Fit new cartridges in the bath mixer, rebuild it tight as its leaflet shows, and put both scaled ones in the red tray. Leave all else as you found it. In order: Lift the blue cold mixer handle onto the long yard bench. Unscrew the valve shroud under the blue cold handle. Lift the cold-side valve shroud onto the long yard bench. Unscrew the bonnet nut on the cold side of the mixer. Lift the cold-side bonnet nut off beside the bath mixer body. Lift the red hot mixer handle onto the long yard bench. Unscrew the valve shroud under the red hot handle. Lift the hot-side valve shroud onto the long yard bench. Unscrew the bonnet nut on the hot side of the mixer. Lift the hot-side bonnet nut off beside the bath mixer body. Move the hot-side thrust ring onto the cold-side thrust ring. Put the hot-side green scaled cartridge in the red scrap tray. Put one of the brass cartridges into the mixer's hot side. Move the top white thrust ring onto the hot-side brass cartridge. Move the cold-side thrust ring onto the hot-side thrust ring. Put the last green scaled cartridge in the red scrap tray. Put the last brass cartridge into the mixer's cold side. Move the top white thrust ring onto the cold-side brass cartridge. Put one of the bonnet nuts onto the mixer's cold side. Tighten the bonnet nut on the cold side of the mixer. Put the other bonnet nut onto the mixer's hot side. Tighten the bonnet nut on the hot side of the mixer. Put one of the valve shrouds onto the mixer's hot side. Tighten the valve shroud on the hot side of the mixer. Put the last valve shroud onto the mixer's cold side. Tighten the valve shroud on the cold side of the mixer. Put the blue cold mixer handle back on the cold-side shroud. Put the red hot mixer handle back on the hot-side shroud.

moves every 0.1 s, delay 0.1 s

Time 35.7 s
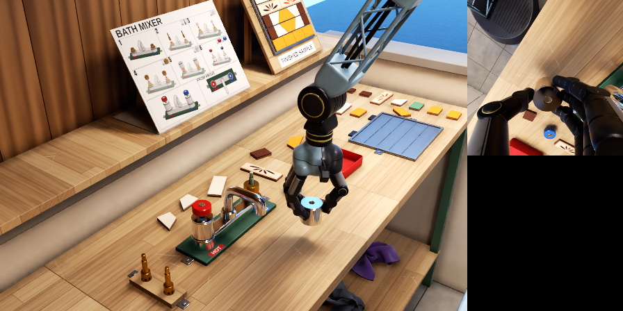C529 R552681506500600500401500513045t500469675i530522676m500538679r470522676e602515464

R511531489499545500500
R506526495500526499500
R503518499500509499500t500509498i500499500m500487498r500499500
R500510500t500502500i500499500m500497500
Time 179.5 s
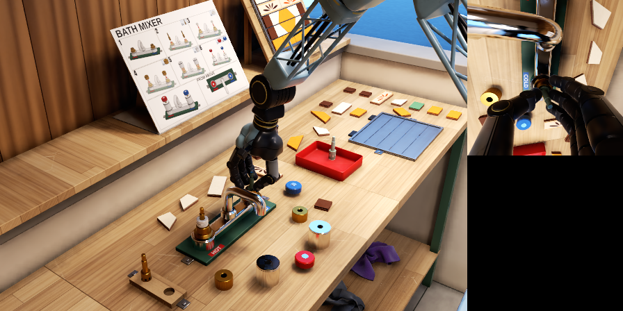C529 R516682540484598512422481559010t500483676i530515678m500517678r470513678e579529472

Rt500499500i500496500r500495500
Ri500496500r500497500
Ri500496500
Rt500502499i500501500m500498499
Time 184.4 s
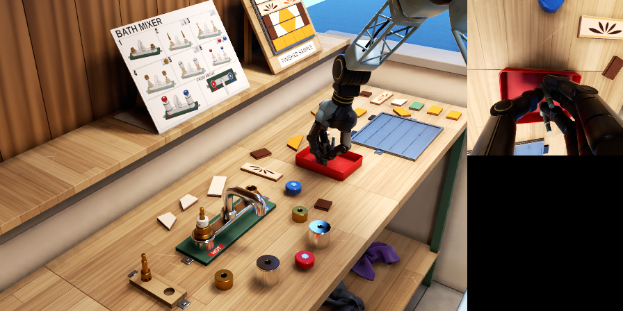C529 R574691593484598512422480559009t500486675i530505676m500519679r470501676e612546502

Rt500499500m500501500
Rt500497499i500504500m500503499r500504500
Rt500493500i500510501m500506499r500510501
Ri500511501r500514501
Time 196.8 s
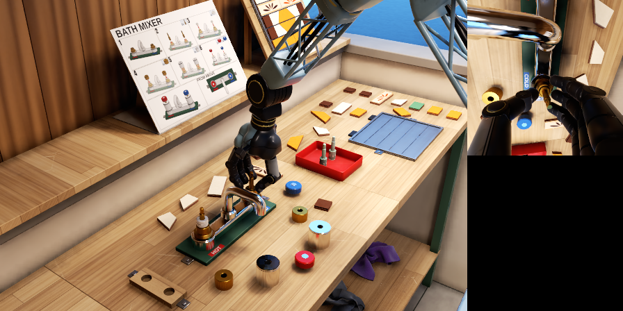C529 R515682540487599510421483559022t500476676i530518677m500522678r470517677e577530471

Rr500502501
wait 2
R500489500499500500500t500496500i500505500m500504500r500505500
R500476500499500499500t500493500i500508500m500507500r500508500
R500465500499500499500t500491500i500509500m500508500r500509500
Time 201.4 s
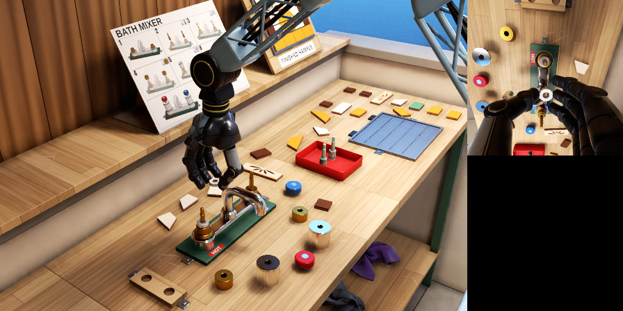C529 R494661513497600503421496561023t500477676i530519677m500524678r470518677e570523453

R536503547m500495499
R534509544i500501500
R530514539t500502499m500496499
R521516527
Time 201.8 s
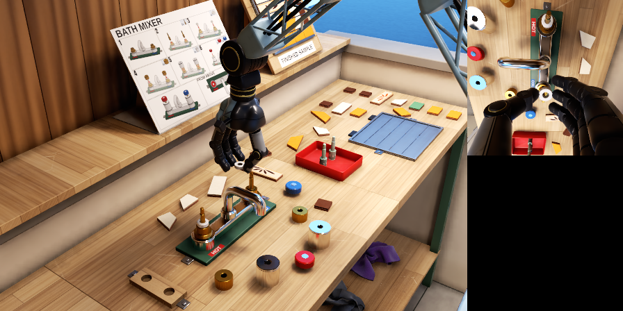C529 R509662532497600502421496561024t500477676i530520678m500524679r470519678e576525462

R511516514t500501499i500501500r500501500
R503510505
R501504501t500503499r500500499
Rt500505499i500499500m500495499r500499500
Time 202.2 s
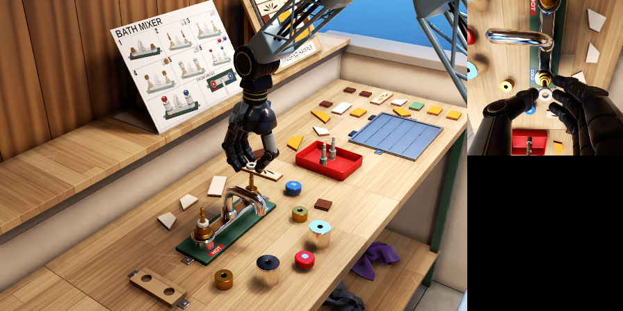C529 R515668540497600502421496561024t500476676i530521678m500523679r470519678e577528468

Rt500506498i500498499m500494498r500498499
R500501500r500498500
R500508500
R500516500t500504499
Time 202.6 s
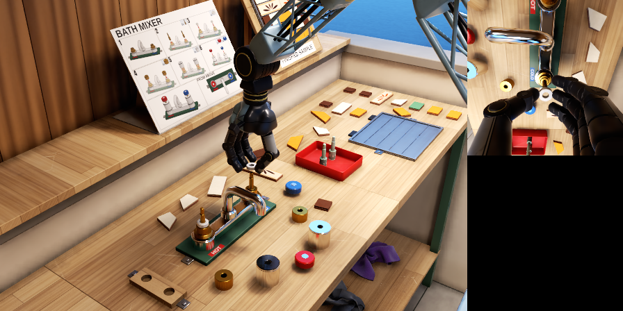C529 R515668540497600503421496561023t500477676i530520677m500524679r470518677e577528468

R500523500
R500525500t500503499
R500524500m500494498r500501500
R500521500t500502499m500496499
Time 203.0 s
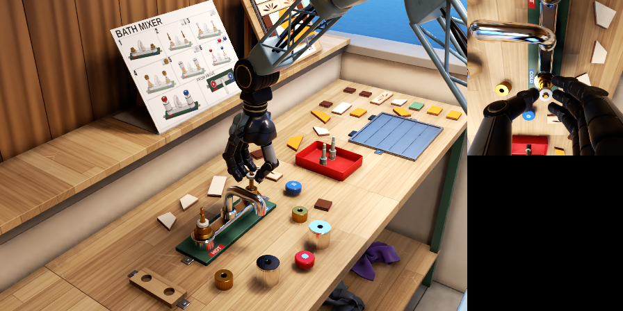C529 R515677540497600502421496561023t500477676i530520677m500524679r470517677e574532471

R500514500t500501500m500499500r500501500
R500508500t500500499m500501500
Rt500499500i500501500
Ri500502500m500501500r500501500
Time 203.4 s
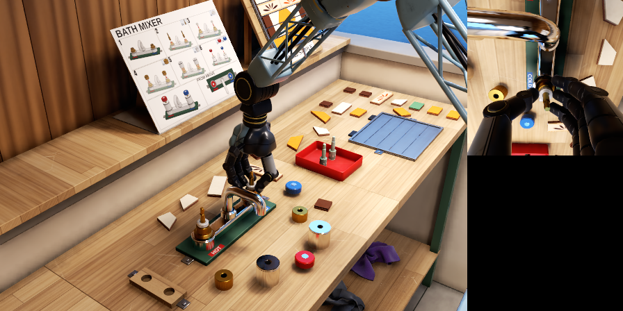C529 R515683540497600503421496561025t500476676i530520677m500525679r470518677e572535473

Rt500499500m500501500
Rt500497500i500504500m500503500r500503500
Rt500495500i500504500m500504500r500504500
Ri500503500m500502500r500505500
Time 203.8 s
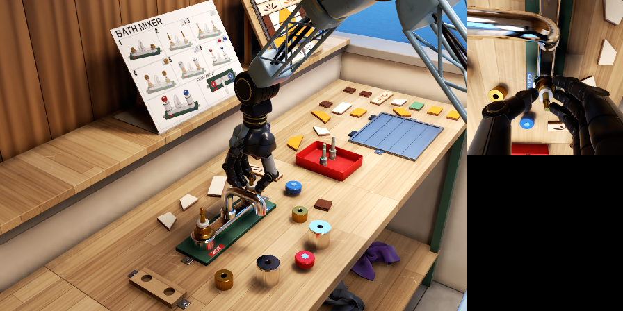C529 R515683540497600503421496561028t500475676i530522677m500526679r470519677e572535473

R500499500t500498500m500499499r500504500
R500493500t500496500i500504501m500501499r500507501
R501486500t500494500i500508501m500505500r500509501
R501478499499500499500t500491500i500510501m500508500r500510501
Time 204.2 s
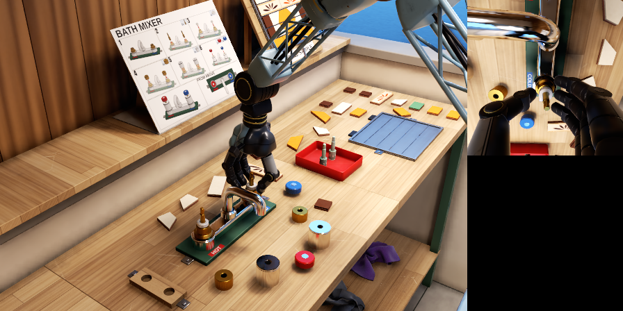C529 R515682540497600503421496561035t500470676i530527677m500528678r470526678e573533472

R500474500
R499471500t500496500
R503472499r500502500
R520480493
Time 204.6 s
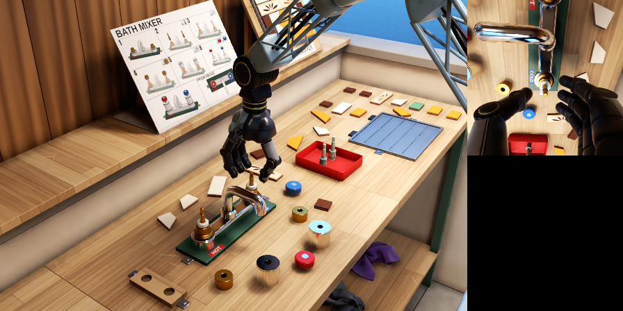C529 R515672540497600502421497561048t500463676i530535678m500535678r470534678e575530470

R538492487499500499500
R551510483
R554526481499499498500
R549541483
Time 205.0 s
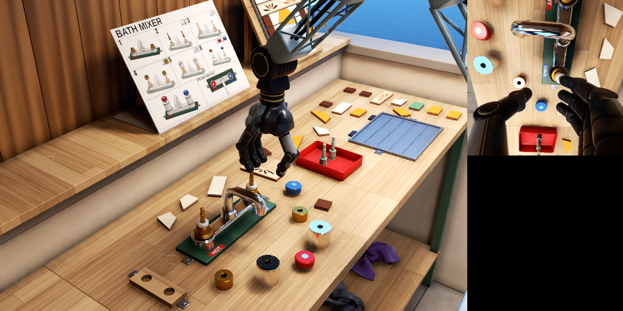C529 R528668535498600502421497561049t500463676i530535678m500535678r470535678e583523465

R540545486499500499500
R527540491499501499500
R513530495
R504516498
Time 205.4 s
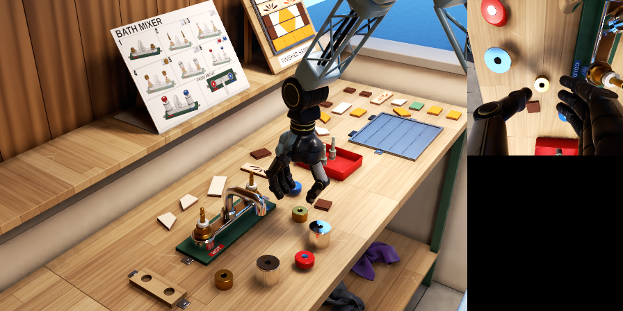C529 R545685529499600500420499561049t500463676i530535678m500535678r470535678e586525470

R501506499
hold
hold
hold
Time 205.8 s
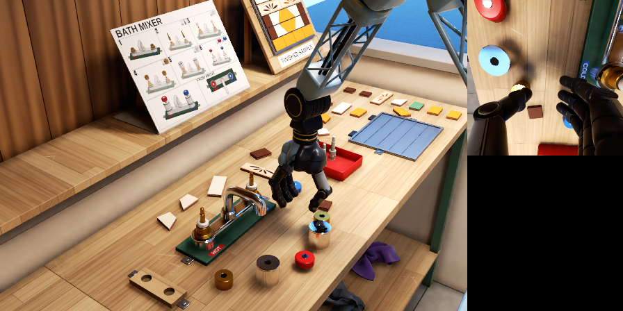C529 R547690529500600500421500561049t500463676i530535678m500535678r470535678e585526472

R506496497
R513493494
R523494489
R529498485
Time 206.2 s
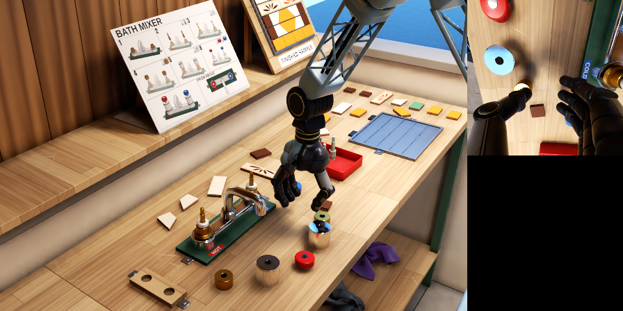C529 R549688527500600500421500561049t500463676i530535678m500535678r470535678e586525470

R526503487
R518507491
R508506496
hold
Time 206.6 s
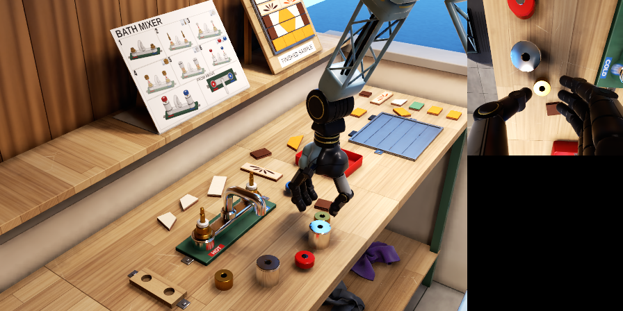C529 R559689522499600501421499561049t500463676i530535678m500535678r470535678e591522469

hold
hold
R501503501
R502506500
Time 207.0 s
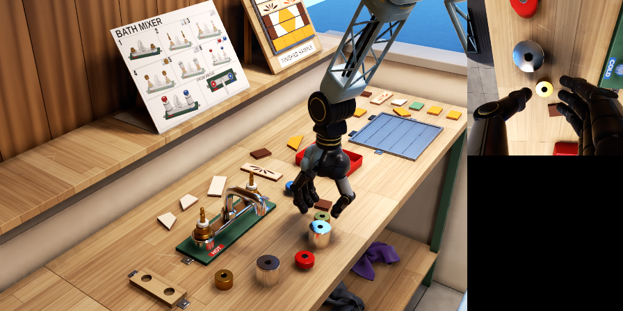C529 R559690522500600500421500561049t500463676i530535678m500535678r470535678e591522469

R502513500
R501519500t500502500i500498500m500498500r500497500
R500520500t500505500i500495500m500495500r500494500
R500515500t500508500i500491500m500491500
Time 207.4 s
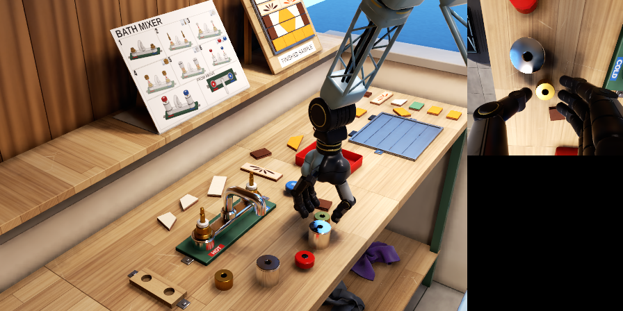C529 R560695522500600500421500561049t500463676i530535678m500535678r470535678e590525472

R500507500t500505500i500495500m500495500r500494500
R500502500t500505500i500495500m500495500r500494500
Rt500503499i500498499m500498499r500498499
Rt500511496i500495498m500494498r500495498
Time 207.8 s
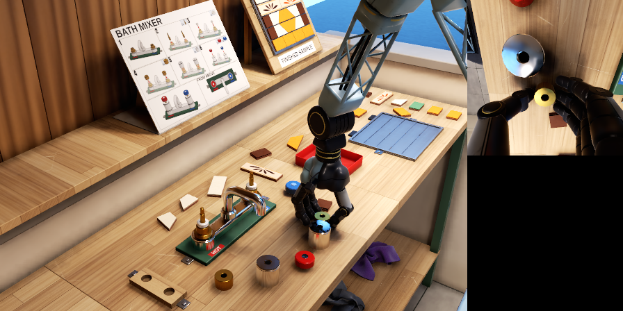C529 R560699522500600500421500561037t500468676i530528678m500529678r470527678e588527475

R500498500t500519494i500492497m500490497r500493497
R500490500t500519494i500492498m500488497r500492498
R500481500i500493499m500484496r500494499
R500476500t500513496m500480495
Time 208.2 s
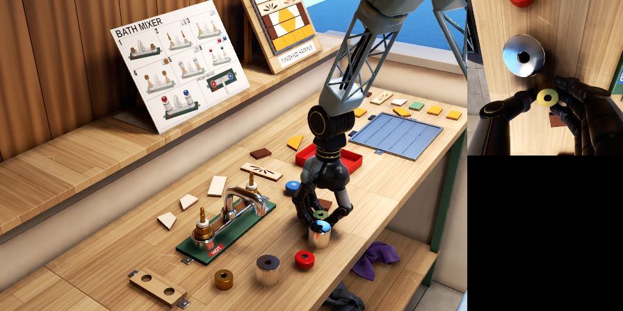C529 R560697522500600500421500561034t500475674i530520676m500533679r470520676e589526474

R500477500t500510497m500483496
R500485500t500507499i500501501m500484497r500500501
Rt500505499i500503501m500486497r500502501
Rt500503499i500503501m500487497r500503501
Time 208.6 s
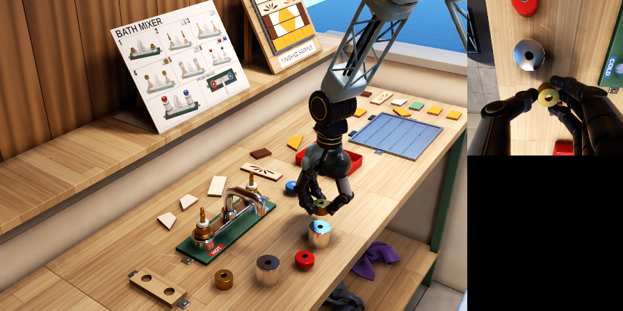C529 R560689522500600500421499561034t500476675i530517675m500533679r470517676e592521469

Rt500502499i500504501m500488497r500504501
R500499500500497500500t500501500i500504501m500490498r500504501
R495493502500486500500t500501500
R489487504500472500500t500503499m500489497
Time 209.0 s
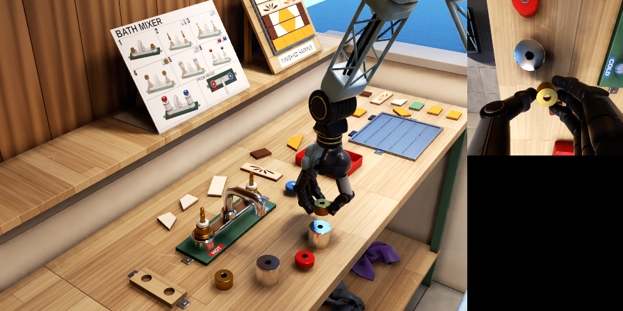C529 R560689522500600500420500559035t500473675i530521677m500531679r470521677e592521469

R481482507500458500500t500505498
R476481509500449499500i500499500
R472482511500446499500t500507498r500499500
R471483511500445500500t500508498i500498500m500489498
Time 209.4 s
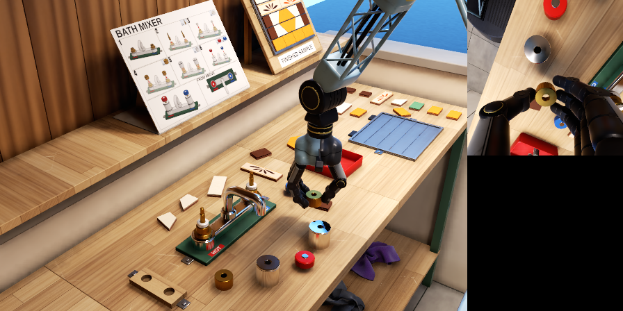C529 R553682525500600500400500509035t500471676i530522677m500529679r470522677e597520470

R472484512500446500500t500509498m500489497r500498499
R473485512500447500500t500508498
R472486511500448501500t500507498m500490497
R472486511500448501500t500506498i500501500m500491497r500501500
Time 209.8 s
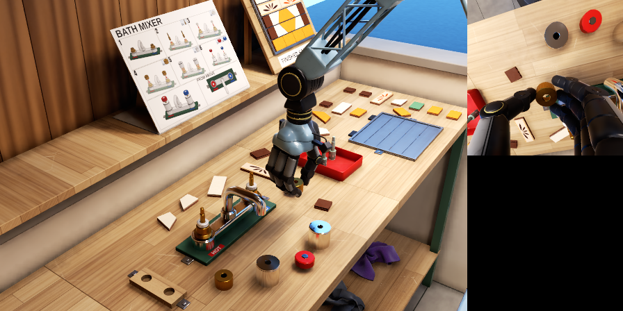C529 R541676530501600500424501436034t500472676i530520677m500530679r470521677e601523476

R472486511500449500500t500505499r500501501
R472488511500450500500
R472489511500450500500m500489497
R473489511500450500500
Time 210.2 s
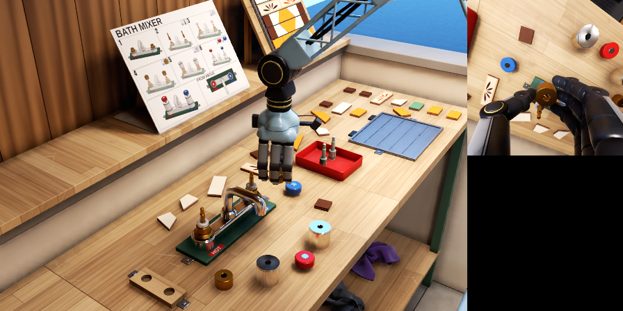C529 R530670534501600500488500401035t500472676i530521677m500530679r470522677e604528484

R472491510500451501500
R473495510500452501500m500491498
R476499509500454500500
R486505506501463500500
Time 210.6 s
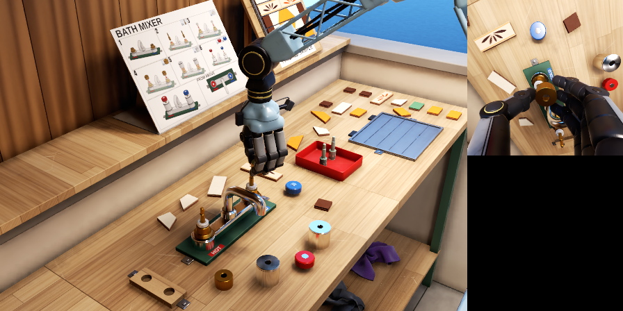C529 R518667539500600500556500417035t500471676i530521677m500530679r470522677e606536493

R495511502501472501500t500505499
R500514500500477501500r500501500e509516516
R500512500500481500500e515522521
R500508500500490500500i500501500e512516515
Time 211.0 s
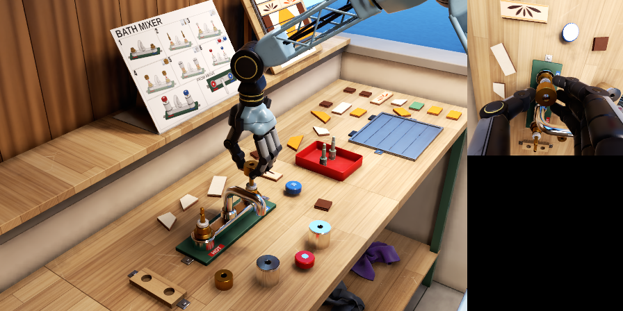C529 R515670540500600500587500451035t500471676i530521677m500530679r470522677e607544500

hold
hold
hold
R500505500e502505504
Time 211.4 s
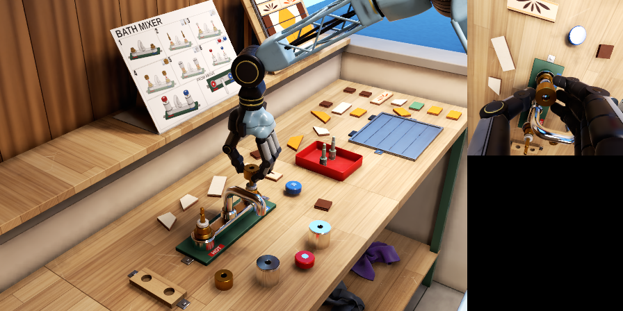C529 R515672540500600500591500459035t500471676i530522677m500530679r470523677e610548504

R500511499e503511509
R500516499t500506498e504516512
R500518500e502514510
R500516500
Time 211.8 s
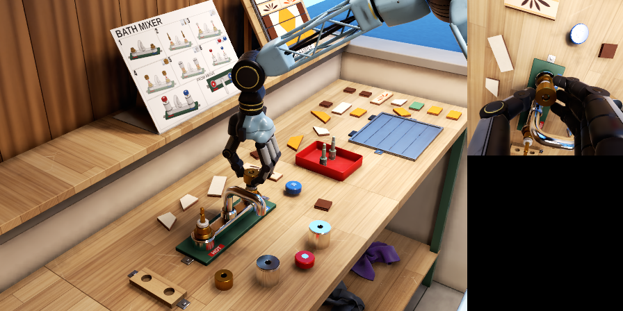C529 R515676540500600500591500459035t500471676i530522677m500530679r470523677e611552507

R500514500
R500510499i500499500m500490498r500499500
R500507500
R500503500
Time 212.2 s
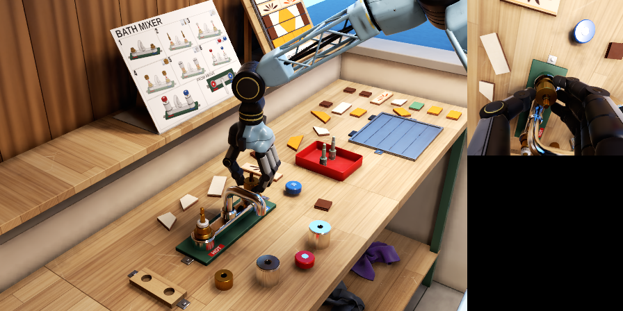C529 R515683540500600500591500459035t500471676i530522677m500530679r470522677e610556509

hold
hold
R500500500500519501500m500492498
R500500500500538501500i500501500
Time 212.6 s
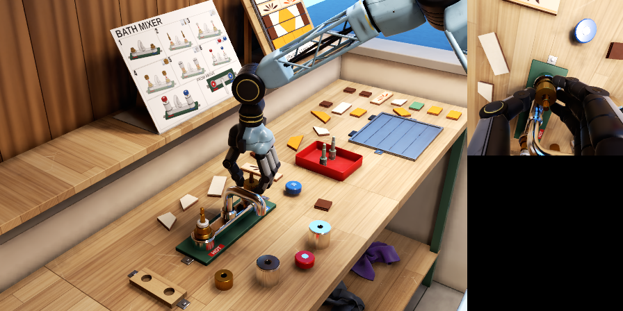C529 R515683540500600500591500459035t500471676i530521677m500529679r470522677e610556509

R500499499500547500500t500505499r500501500
R500500500500547500500m500491498
R500500499500547500500e487488487
R501499499500548500500
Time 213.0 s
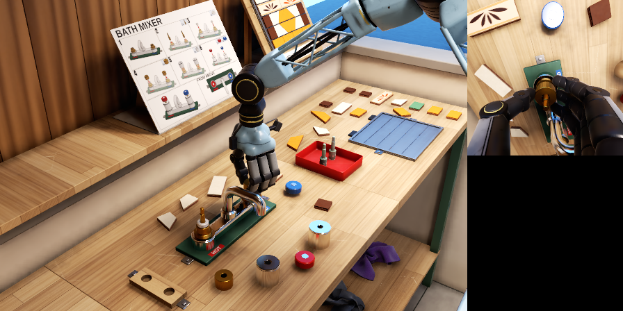C529 R515683540500600500552500414035t500471676i530522677m500529679r470522677e604550504

R501500500500549500500t500507498i500499500r500499500
R500500500500549500500
R500500500500549500500
R500500500500550500500
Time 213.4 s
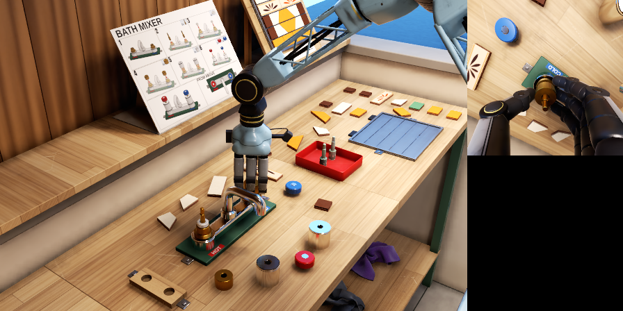C529 R515683540500600500484500401035t500470676i530522677m500529679r470522677e598545498

R500500499500550500500
R500500500500551500500
R500500500500551500500
R499500499500551500500t500506499i500501500m500492498r500501500
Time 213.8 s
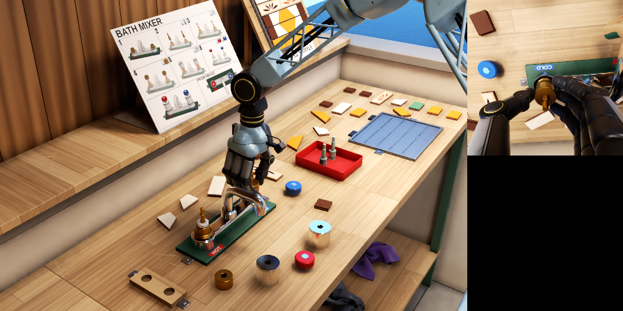C529 R515683540500600500422500437035t500471676i530521677m500529679r470522677e591541491

R499500500500551500500
R499500500500551500500e484495487
R499500500500551500500
R500500500500552500500
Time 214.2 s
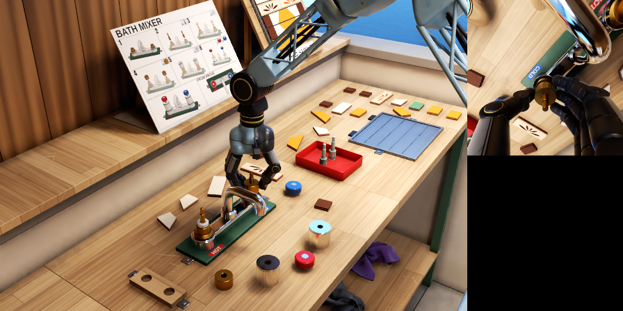C529 R515683540500600500400500507035t500470676i530522677m500529679r470522677e583538485

R500500500500552500500
R499500500500551500500
R499500501500551500500
R499500500500551500500
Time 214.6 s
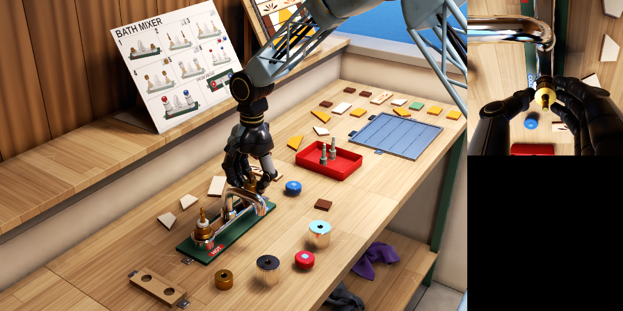C529 R515683540500600500438500579035t500470677i530522677m500529679r470522677e574537477

R500500500500551500500
R500500500500551500500
R500501500500552500500
R500501500500552500500t500506498
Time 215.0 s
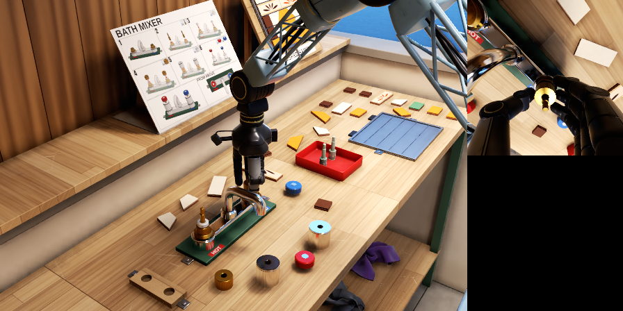C529 R515683540500600500499500600035t500470677i530522677m500528679r470522677e568537472

R500500500500551500500
R500500500500551500500
R500500501500551500500
R500501501500551499500t500507498m500492498
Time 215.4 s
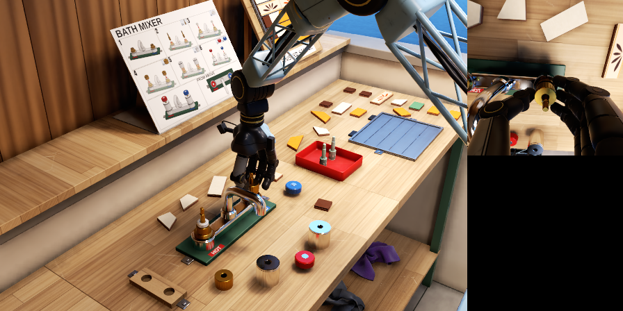C529 R515683540499600500567501574035t500470676i530522677m500529679r470522677e561538466

R500501500500551499500i500499500r500499500
R500501500500551500500t500508498
R500500500500550500500m500491498
R500500500500550500500
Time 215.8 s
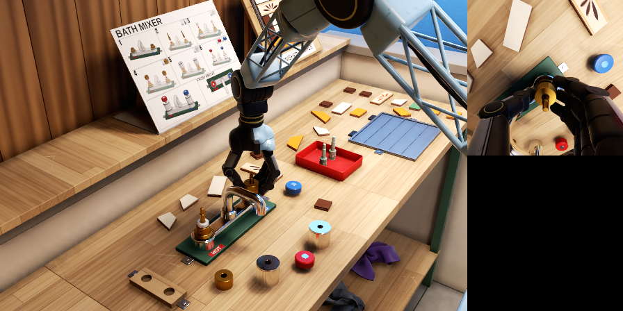C529 R515683540500600500600500509035t500470676i530522677m500529679r470522677e552540459

R500501500500550499500e484509487
R501501500500549500500
R501501500500546500500t500504499m500495499
R500501500500537500500t500501500m500499500
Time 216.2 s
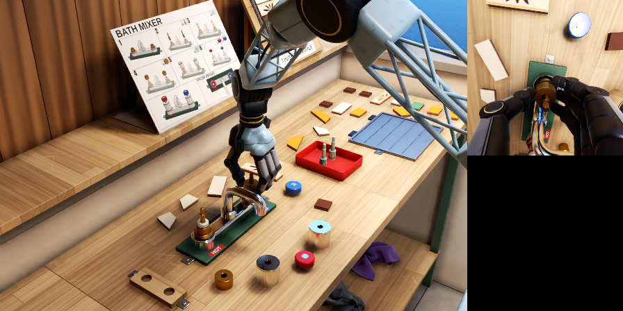C529 R515683540500600500581500441035t500471676i530521677m500529679r470522677e546544453

R500501500500528499500t500499500i500501500m500501500r500501500
R501501500500523500500
R501501500500523500500t500499500i500502500m500501500r500502500
R501501500499522500500t500499500i500502500r500502500e482515487
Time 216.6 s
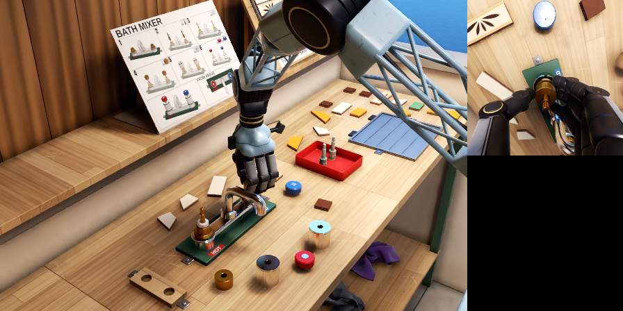C529 R515684540500600500546500411038t500469676i530522677m500531679r470522677e541547449

R500500500500514500500t500497500i500504500m500503500r500504500
R498500499500505500500t500493499i500510500m500506499r500510500e490508492
Rt500493499i500511500r500511500
Rt500496500i500508501m500503500
